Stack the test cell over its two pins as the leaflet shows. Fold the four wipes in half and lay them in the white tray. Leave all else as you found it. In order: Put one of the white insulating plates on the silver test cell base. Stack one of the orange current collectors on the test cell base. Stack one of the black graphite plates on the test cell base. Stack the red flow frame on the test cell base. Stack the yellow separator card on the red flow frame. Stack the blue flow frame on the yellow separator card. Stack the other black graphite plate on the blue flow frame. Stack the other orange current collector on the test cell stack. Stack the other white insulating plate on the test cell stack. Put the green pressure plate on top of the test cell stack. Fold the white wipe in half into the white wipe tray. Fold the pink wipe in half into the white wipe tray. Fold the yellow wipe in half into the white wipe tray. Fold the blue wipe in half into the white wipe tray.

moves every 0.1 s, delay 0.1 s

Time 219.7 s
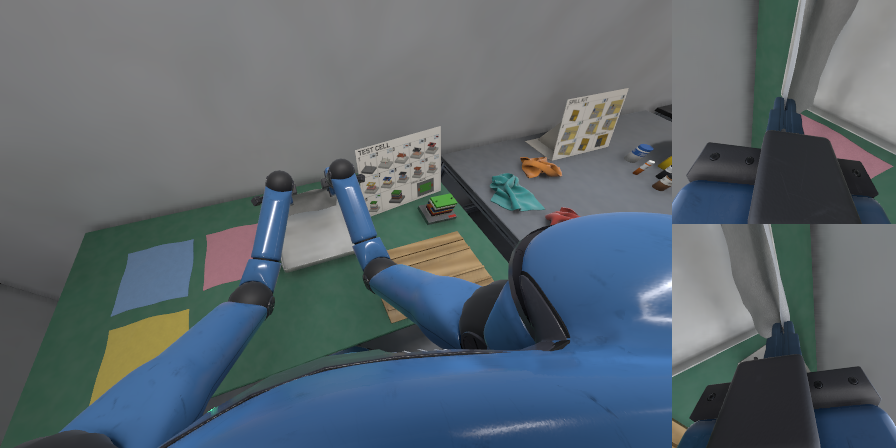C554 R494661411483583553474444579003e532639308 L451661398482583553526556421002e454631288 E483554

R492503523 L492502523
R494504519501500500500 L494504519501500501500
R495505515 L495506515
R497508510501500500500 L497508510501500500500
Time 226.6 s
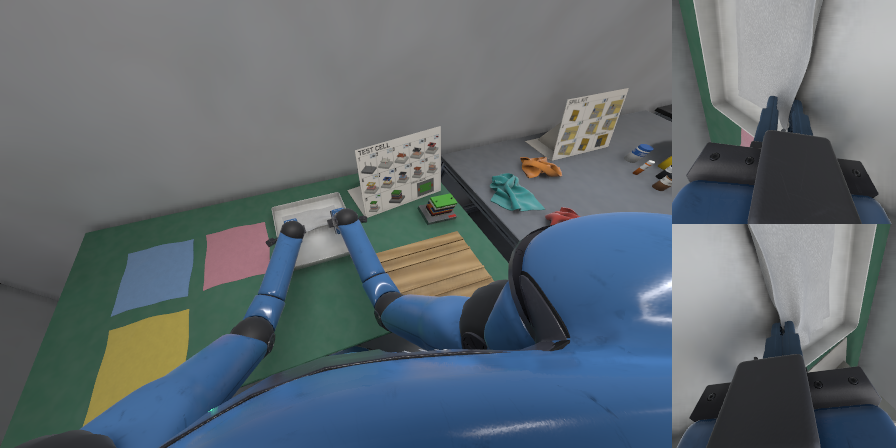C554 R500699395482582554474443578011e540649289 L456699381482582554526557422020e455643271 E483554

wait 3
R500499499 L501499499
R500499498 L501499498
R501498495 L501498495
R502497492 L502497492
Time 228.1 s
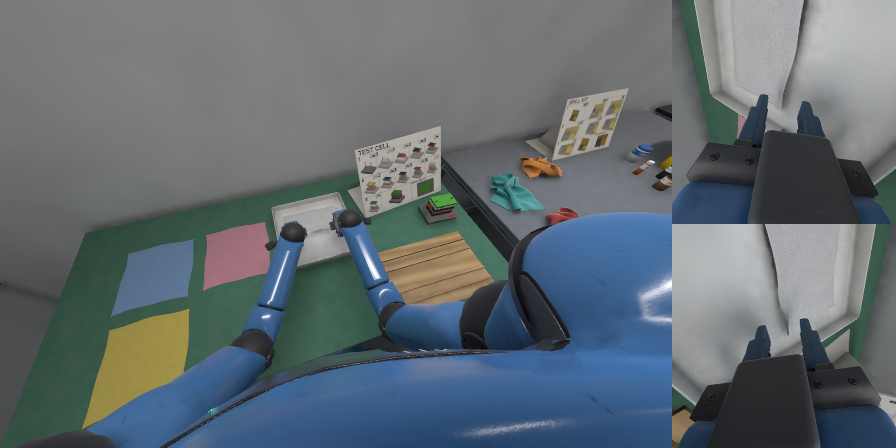C554 R503692386483585550473447581043e542651282 L459692372483585550527553420043e455646264 E483554

R497477489489500497500 L497478488489500497500
R495476489487500496507 L494475489487500496507
R494476490486500496500 L493476491486500496500
R494478492487500496500 L494479491487500496500
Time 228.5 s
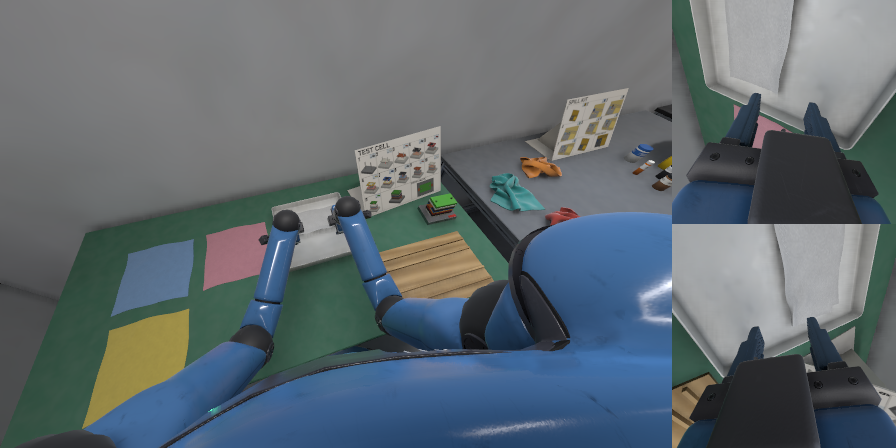C554 R502682380488592537471461587059e539650288 L458682367488592537529539413059e454645268 E483554

R495485495492500497500 L496486494492500497500
R498493497496500499500 L498493498496500499500
hold
hold
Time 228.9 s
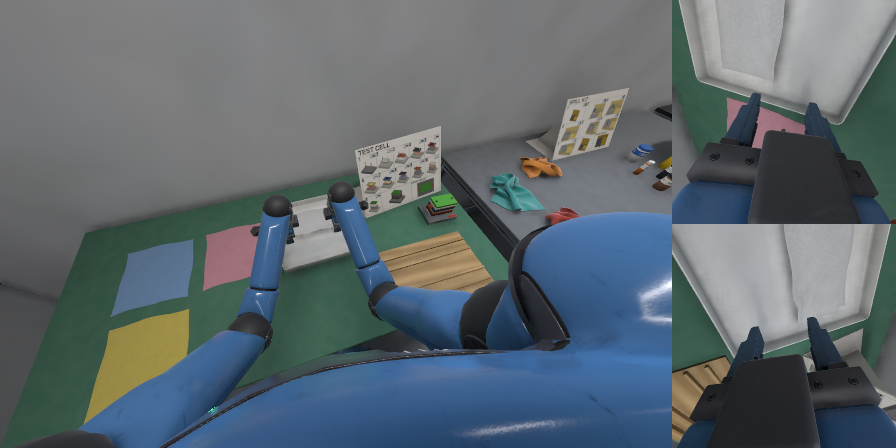C554 R500676378492597525470474592059e536647294 L457676364492597525530526408059e453642273 E483554

hold
L500499500
B500501500
B503509500
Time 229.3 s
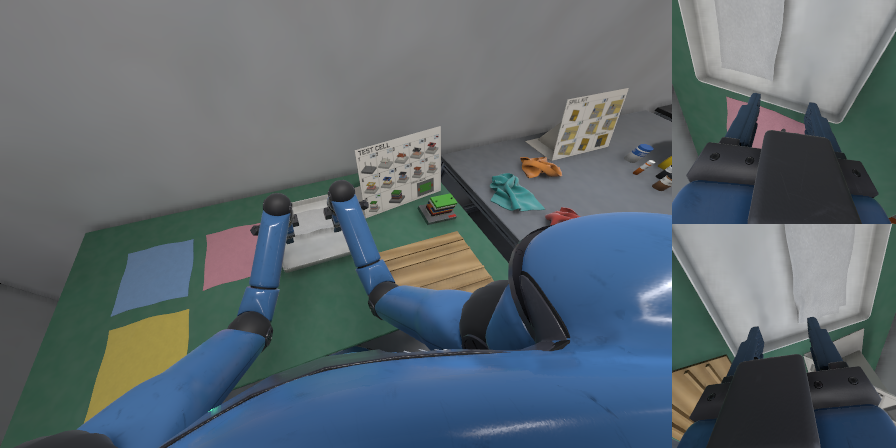C554 R500676378491597524470474592059e536647295 L457676364492597525530526408059e453642274 E483554

B507523501
R497499500500500499500 B510537501
B512545502
B513545502
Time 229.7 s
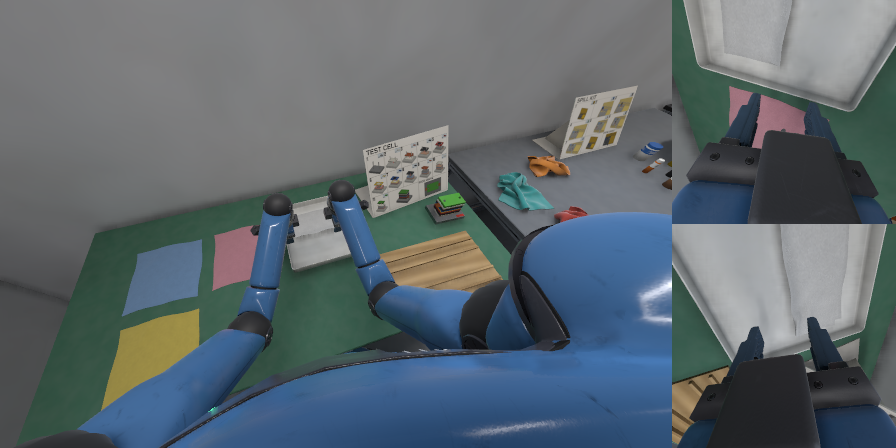C554 R499676378491597524470474592059e536647295 L456676364491597525530526408059e454642274 E483554

B511538501
B506523501
hold
hold
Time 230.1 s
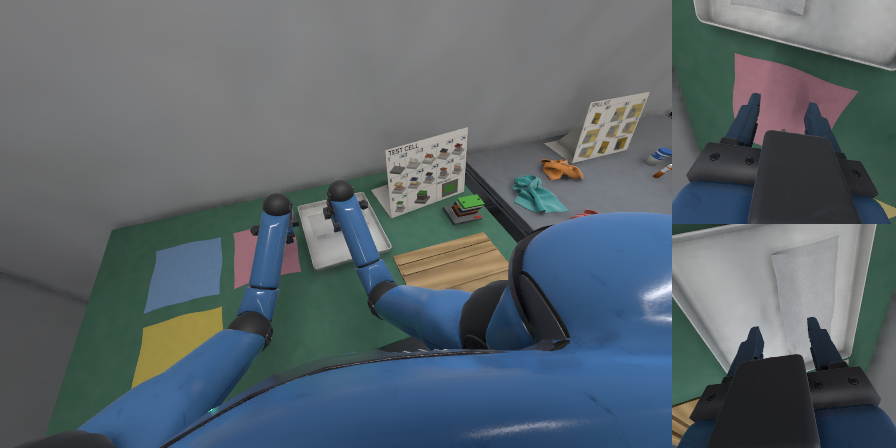C554 R502676378493597524469475592059e539646295 L458676364493597525531526408059e457642274 E483554

hold
hold
hold
hold
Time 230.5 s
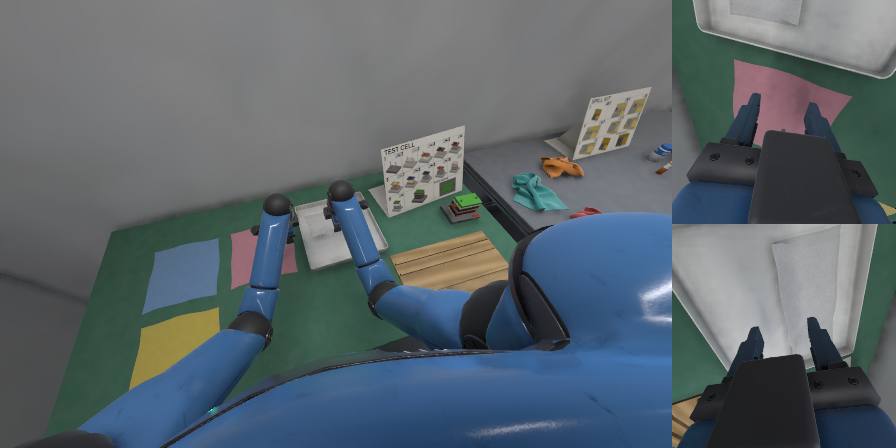C554 R500676378492597524470474592059e534646295 L456676364491597525530526408059e452642274 E483554

hold
hold
hold
hold
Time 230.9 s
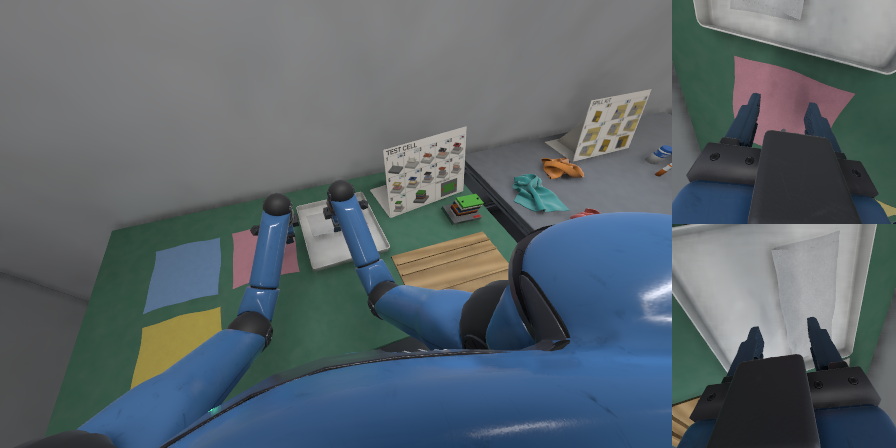C554 R500676378492597524470474592059e535646295 L457676364492597525530526408059e453642274 E483554

R497500499 L497501499
R492501499499500499497 L492502499499500499497
R483505497497500499500 L483504497497500499500
R475508495496500499500 L474507494496500499500
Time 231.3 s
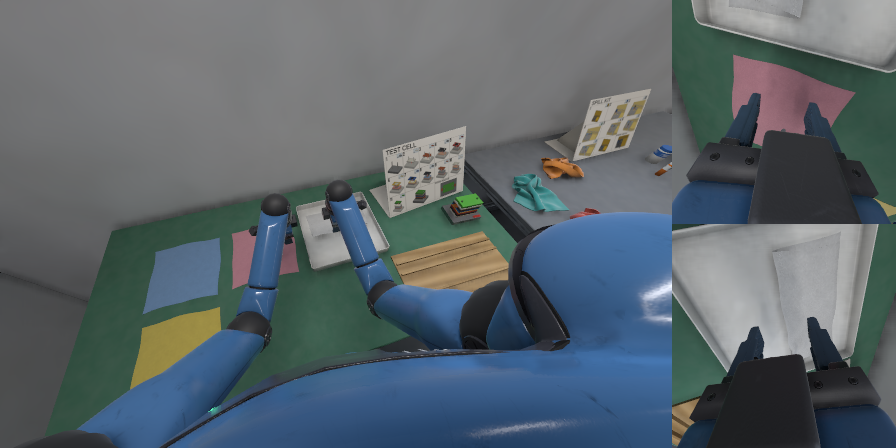C554 R498676378493597523470476592059e535646295 L455676364492597523531525408059e453642274 E483554

R468509494495500499500 L468510493495500498500
R464510492494500498494 L465511492494500498494
R463510492494500498500 L464510492494500498500
R463510493494500499497 L463510492494500498497
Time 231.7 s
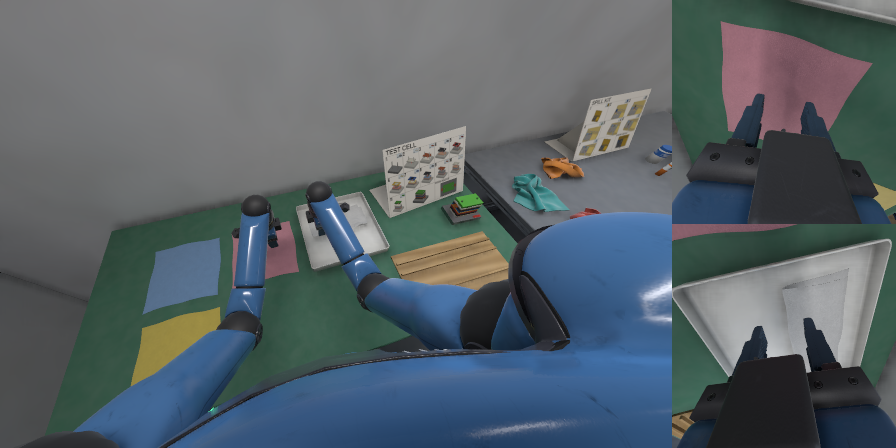C554 R484681374496599515469484594050e528643299 L440681360495599516531516406050e447642274 E483554

R464510493494500499500 L463510492493501499500
R465510493494500499500 L464511492494501499500
R465512493495500499500 L464512493495500499500
R465514492496500499500 L465513494496499499500
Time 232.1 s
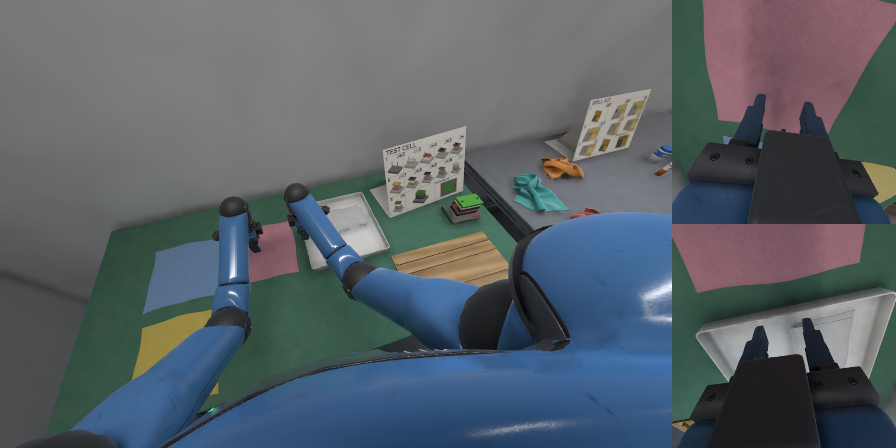C554 R468686371498600506469494595047e519637304 L424686357498600506531507405047e440641275 E483554

R466515492497500499500 L466515495496500499500
R468515493497500499500 L468517494497500499500
R476516495 L475516496498500500500
R484516497499500500500 L483516497
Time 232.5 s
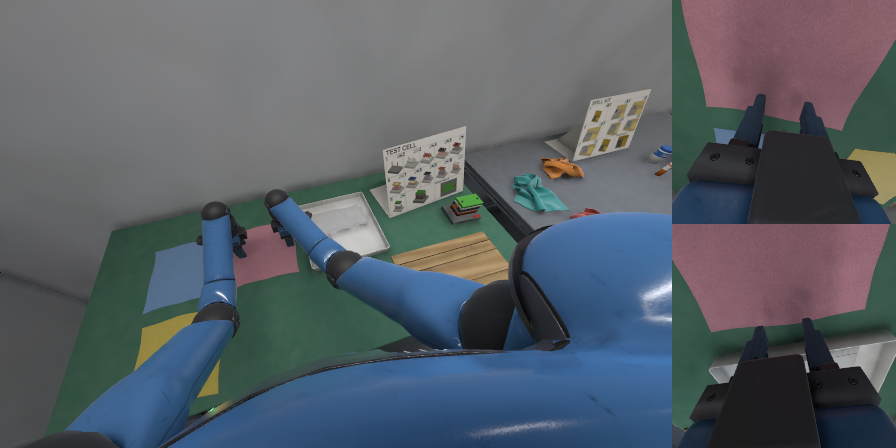C554 R454693368500600501469499595047e509629308 L410693354500600501531501405047e434638277 E483554

R493516499 L492516499499500500500
R498515500 L498516500
R501513499500500501500 L501513500
R500509500 L501509500
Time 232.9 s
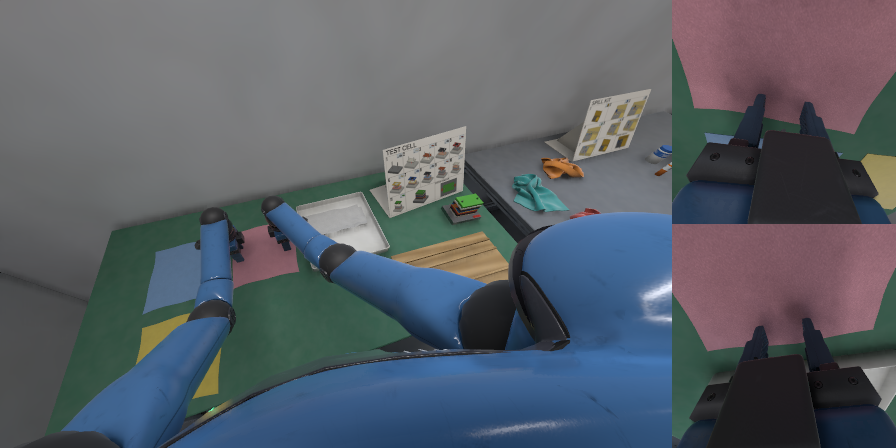C554 R451700367500600500469500595047e504624310 L407700354500600499531499405047e431637278 E483554

R500507500 L500506500
R500504500 L500504500
R500504500 L500504500
R500503500 L500503500
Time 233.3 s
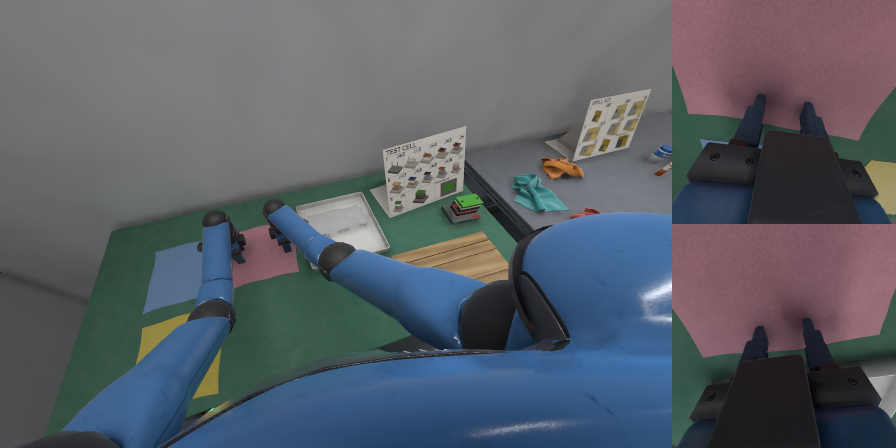C554 R451703367500600500469500595047e504624311 L407703354500600499531499405047e432637278 E483554

R500502500500500500497
L500502500500500500497
hold
hold
